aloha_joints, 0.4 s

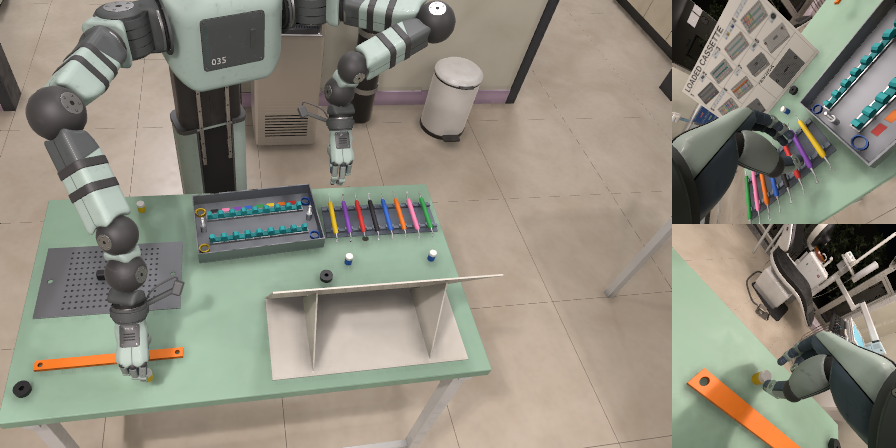R joints 100 38 35 70 27 10 -30, 624 -386 53, 0 -1 -100, 93 -35 0, 16, tips 13 19 105, 13 59 105, 5 37 62, -8 34 55. L joints 99 51 65 145 61 47 -23, 365 156 116, 0 0 -100, -96 29 0, 23, tips 12 -22 105, 20 -57 105, 5 -57 105, -8 -34 55. Torso joints 834. Base. Camera 1139 -370 1048, -52 38 -77, 47 87 11
[1.722, 0.895, 1.132, 2.531, 1.061, 0.817, -0.399, 0.29, 0.012, -0.022, 0.105, 0.020, -0.057, 0.105, 0.005, -0.057, 0.105, -0.008, -0.034, 0.055, 1.750, 0.672, 0.619, 1.226, 0.464, 0.175, -0.527, 0.20, 0.013, 0.019, 0.105, 0.013, 0.059, 0.105, 0.005, 0.037, 0.062, -0.008, 0.034, 0.055, 0.834, 0.000, 0.000, 0.000]

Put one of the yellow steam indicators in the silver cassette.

[1.792, 1.385, 1.151, 2.461, 0.868, 0.548, -1.016, 0.29, 0.012, -0.021, 0.105, 0.020, -0.057, 0.105, 0.005, -0.058, 0.105, -0.008, -0.034, 0.055, 1.763, 0.674, 0.619, 1.234, 0.473, 0.173, -0.527, 0.19, 0.013, 0.019, 0.105, 0.013, 0.058, 0.105, 0.005, 0.037, 0.063, -0.008, 0.034, 0.056, 0.829, 0.000, 0.000, 0.000]
